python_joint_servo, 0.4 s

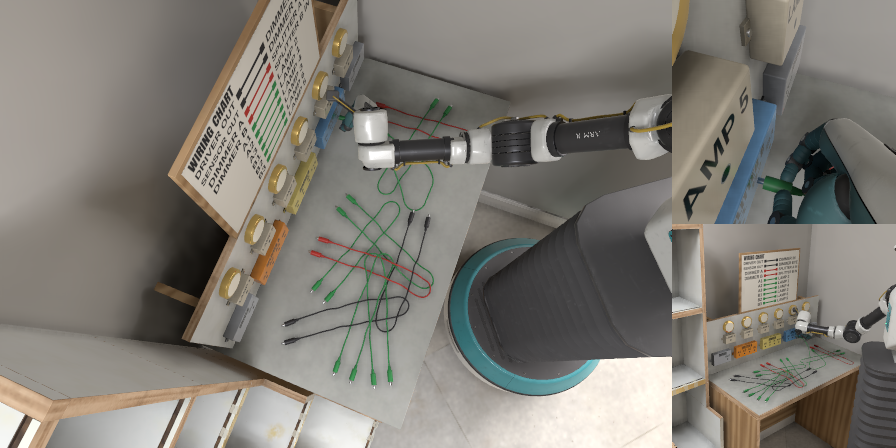R joints 30 25 57 -15 -82 131, 501 -575 846, 45 -17 -88, -63 -76 -18, 0, tips 17 35 106, 19 56 108, 6 45 63, -10 43 56, -22 42 51. Torso joints 384. Base. Camera 617 36 1985, -2 -29 -96, -97 25 -6
arm.servo_j([0.531, 0.434, 0.989, -0.254, -1.431, 2.283])
arm.gripper.move(0.000)
arm.move_thumb(0.017, 0.035, 0.106)
arm.move_index(0.019, 0.056, 0.108)
arm.move_middle(0.006, 0.045, 0.063)
arm.move_ring(-0.010, 0.043, 0.056)
arm.move_little(-0.022, 0.042, 0.051)
torso.move(0.384)
base.move(0.000, 0.000, 0.000)

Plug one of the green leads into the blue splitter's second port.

arm.servo_j([0.587, 0.430, 0.901, -0.269, -1.387, 2.277])
arm.move_thumb(0.021, 0.056, 0.093)
arm.move_index(0.024, 0.036, 0.093)
arm.move_middle(0.006, 0.045, 0.062)
arm.move_little(-0.021, 0.041, 0.052)
